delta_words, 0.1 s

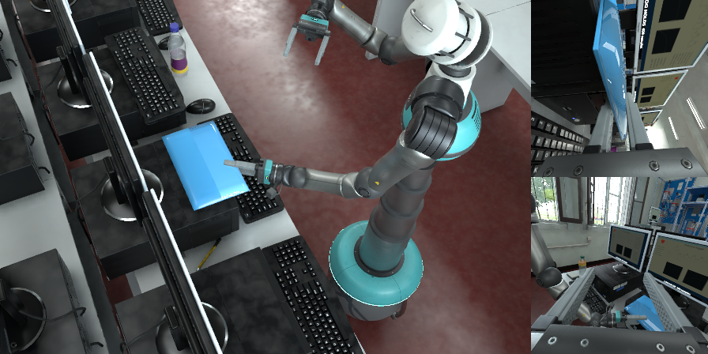R 134 1132 1180, -30 7 -95, -95 -4 30, 80. L -76 1466 1037, -98 -1 18, 1 -100 0, 16. Camera 2374, 2 83 56, 100 -3 0

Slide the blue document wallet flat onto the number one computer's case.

R right 0 L right 1 down 2 near 1 tipright 1 close 16
